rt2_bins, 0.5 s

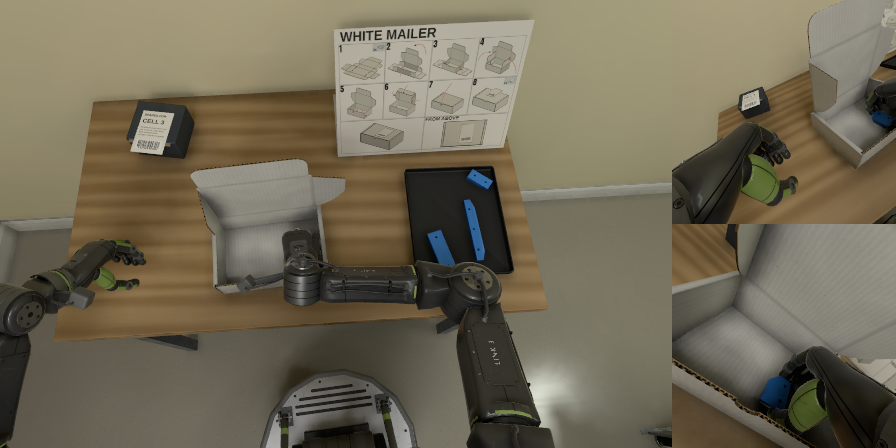R 482 41 21, 0 0 -100, 100 2 0, 43, tips 15 17 124, 21 75 125, 4 75 125, -12 69 121, -28 71 110. L 461 345 140, -5 -33 -94, -99 17 -1, 26, tips 15 -26 124, 21 -67 125, 4 -67 126, -12 -67 121, -27 -70 109. Base. Camera 208 -12 938, 35 -5 -93, -13 -99 0

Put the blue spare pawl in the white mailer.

0 129 127 128 128 128 128 180 127 117 130 128 133 129 128 132 129 128 128 128 128 128 128 128 128 128 128 128 128 185 128 128 128 128 128 128 128 128 128 128 128 128 128 128 128 128 128 128
